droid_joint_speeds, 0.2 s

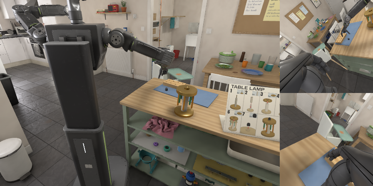R joints 3 68 -17 81 73 -38 20, 483 -502 975, 2 26 -97, 95 -31 -6, 81, tips 13 -11 103, 20 89 104, 5 90 105, -9 33 56, -18 32 50. L joints 128 51 -112 107 124 -55 -13, 481 123 1332, -1 -2 -100, -46 89 -1, 37, tips 12 -14 105, 19 -64 105, 5 -64 105, -8 -34 55, -18 -33 50. Torso joints 900. Base. Camera -842 -379 1476, 89 4 -45, 4 -100 -1

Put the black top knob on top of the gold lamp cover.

[0.59, 0.11, -1.01, -0.42, -0.16, 0.45, 0.15, 0.00, 0.000, 0.000, 0.000, 0.000, 0.000, 0.000, 0.000, 0.000, 0.000, 0.000, 0.000, 0.000, 0.000, 0.000, 0.000, 0.00, 0.00, 0.00, 0.01, -0.01, 0.01, 0.00, 0.54, 0.000, 0.000, 0.000, 0.000, 0.000, 0.000, 0.000, 0.000, 0.000, 0.000, 0.000, 0.000, 0.000, 0.000, 0.000, 0.003, 0.000, 0.000, 0.00]
